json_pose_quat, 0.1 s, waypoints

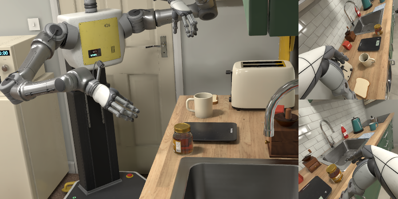R 777 -220 162, 35 75 -55, 91 -42 1, 104, tips 9 -10 133, 25 112 135, 6 113 135, -11 113 131. L 502 228 333, 0 0 -100, -100 0 0, 104, tips 9 10 133, 25 -112 135, 6 -113 135, -11 -113 131. Camera 1954 -886 649, -80 50 -32, 55 83 -7
{"right": {"position": [0.777, -0.220, 0.162], "rotation": [0.252, -0.741, -0.477, -0.400], "gripper": 0.104, "thumb": [0.009, -0.010, 0.133], "index": [0.025, 0.112, 0.135], "middle": [0.006, 0.113, 0.135], "ring": [-0.011, 0.113, 0.131]}, "left": {"position": [0.502, 0.228, 0.333], "rotation": [0.000, 0.707, -0.707, -0.001], "gripper": 0.104, "thumb": [0.009, 0.010, 0.133], "index": [0.025, -0.112, 0.135], "middle": [0.006, -0.113, 0.135], "ring": [-0.011, -0.113, 0.131]}}

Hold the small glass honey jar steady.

{"right": {"position": [0.838, -0.211, 0.117], "rotation": [0.275, -0.721, -0.414, -0.483], "middle": [0.007, 0.113, 0.135]}, "left": {"position": [0.502, 0.229, 0.333]}}
